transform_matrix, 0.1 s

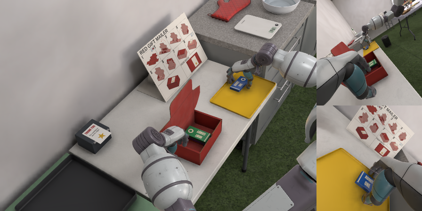R 621 -462 28, 0 -8 -100, 100 2 0, 74, tips 21 15 153, 30 112 154, 6 107 154. L 597 158 145, 1 -17 -98, -6 98 -17, 59, tips 21 -18 153, 30 -98 154, 6 -98 155. Base. Camera 22 942 1338, 46 -56 -69, -81 -58 -8
right matrix: -0.018 1.000 0.002 0.621 0.996 0.018 -0.082 -0.462 -0.082 0.001 -0.997 0.028; gripper: 0.074; thumb: 0.021 0.015 0.153; index: 0.030 0.112 0.154; middle: 0.006 0.107 0.154
left matrix: -0.998 -0.057 0.007 0.597 -0.057 0.983 -0.173 0.158 0.003 -0.174 -0.985 0.145; gripper: 0.059; thumb: 0.021 -0.018 0.153; index: 0.030 -0.098 0.154; middle: 0.006 -0.098 0.155
base: 0.000 0.000 0.000

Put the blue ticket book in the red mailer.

right matrix: -0.010 1.000 0.000 0.622 0.997 0.010 -0.082 -0.462 -0.082 -0.001 -0.997 0.028; gripper: 0.073; thumb: 0.021 0.014 0.153; index: 0.031 0.108 0.154; middle: 0.006 0.104 0.154
left matrix: -0.998 -0.057 0.007 0.597 -0.057 0.983 -0.174 0.158 0.003 -0.174 -0.985 0.145; gripper: 0.060; thumb: 0.021 -0.019 0.153
